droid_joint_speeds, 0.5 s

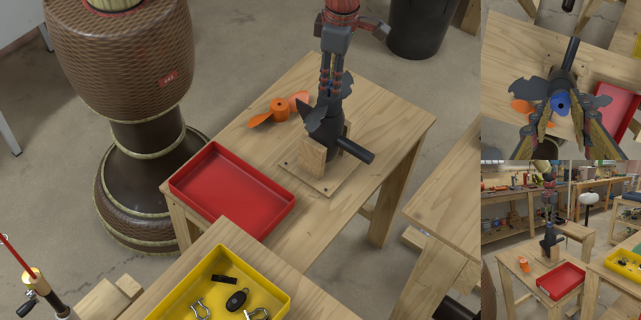R joints -14 27 12 92 0 49 166, 636 148 294, 0 0 -100, 46 -89 0, 31. Torso joints 277. Camera 1144 -529 1162, -46 37 -81, 67 74 -4

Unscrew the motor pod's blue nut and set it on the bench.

[0.00, -0.01, 0.01, 0.00, 0.00, 0.00, -0.80, 1.00, 0.000]
